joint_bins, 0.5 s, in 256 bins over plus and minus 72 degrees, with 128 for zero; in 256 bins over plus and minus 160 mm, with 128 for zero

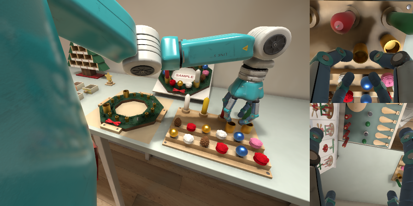R joints 101 56 -73 75 -74 104 133, 521 -255 407, 0 0 -100, 0 100 0, 126, tips 0 -73 123, 72 0 123, 0 72 123, -72 0 123. L joints 49 28 -38 75 -129 99 28, 524 216 63, -1 0 -100, 99 -17 -1, 36, tips 0 25 123, 25 0 123, 0 -25 123, -25 0 124. Torso joints 555. Base. Head 57 31. Camera 126 75 314, 47 72 -51, 83 -55 0

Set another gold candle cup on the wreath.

128 128 128 128 128 128 128 255 128 128 128 128 128 128 128 128 128 128 128 128 128 128 128 128 128 128 128 73 128 128 128 128 128 128 128 128 128 128 128 128 128 128 128 128 128 128
